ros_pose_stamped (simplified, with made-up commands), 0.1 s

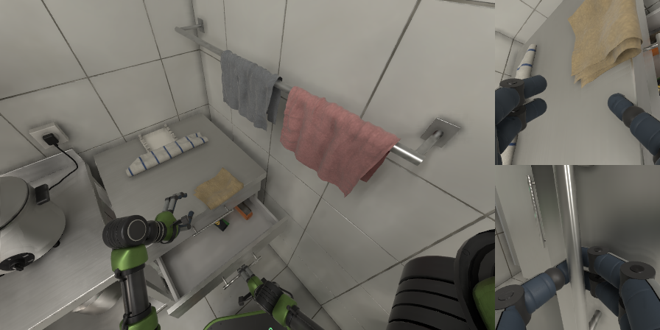R 352 -22 26, 75 43 -50, 44 25 86, 0, tips 0 -5 143, 12 -1 144, -12 -1 144. L 504 153 349, 83 -34 -43, -53 -30 -79, 54, tips 0 36 145, 12 -35 147, -12 -35 147. Base. Head -8 48. Camera 111 -11 973, 66 -9 -74, -14 -99 0
right_pose: {position: {x: 0.3521, y: -0.0216, z: 0.0264}, orientation: {x: 0.436, y: 0.749, z: 0.431, w: 0.251}}
right_gripper: {position: 0.0000}
right_thumb: {thumb_x: 0.0000, thumb_y: -0.0049, thumb_z: 0.1429}
right_index: {index_x: 0.0115, index_y: -0.0010, index_z: 0.1441}
right_middle: {middle_x: -0.0115, middle_y: -0.0009, middle_z: 0.1443}
left_pose: {position: {x: 0.5036, y: 0.1531, z: 0.3487}, orientation: {x: -0.631, y: 0.564, z: -0.502, w: 0.177}}
left_gripper: {position: 0.0545}
left_thumb: {thumb_x: 0.0000, thumb_y: 0.0363, thumb_z: 0.1453}
left_index: {index_x: 0.0115, index_y: -0.0353, index_z: 0.1469}
left_middle: {middle_x: -0.0115, middle_y: -0.0353, middle_z: 0.1468}
base: {forward: 0.0000, left: 0.0000, turn_left: 0.000}
head: {pan: -0.139, tilt: 0.838}

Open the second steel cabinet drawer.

right_pose: {position: {x: 0.3190, y: -0.0398, z: 0.0290}, orientation: {x: 0.436, y: 0.749, z: 0.431, w: 0.251}}
right_gripper: {position: 0.0001}
right_thumb: {thumb_x: 0.0000, thumb_y: 0.0154, thumb_z: 0.1299}
right_index: {index_x: 0.0115, index_y: -0.0160, index_z: 0.1353}
right_middle: {middle_x: -0.0115, middle_y: -0.0153, middle_z: 0.1350}
left_pose: {position: {x: 0.5033, y: 0.1532, z: 0.3489}, orientation: {x: -0.631, y: 0.564, z: -0.503, w: 0.177}}
left_gripper: {position: 0.0543}
left_thumb: {thumb_x: 0.0000, thumb_y: 0.0362, thumb_z: 0.1453}
left_index: {index_x: 0.0115, index_y: -0.0354, index_z: 0.1468}
left_middle: {middle_x: -0.0115, middle_y: -0.0354, middle_z: 0.1468}
head: {pan: -0.142, tilt: 0.838}
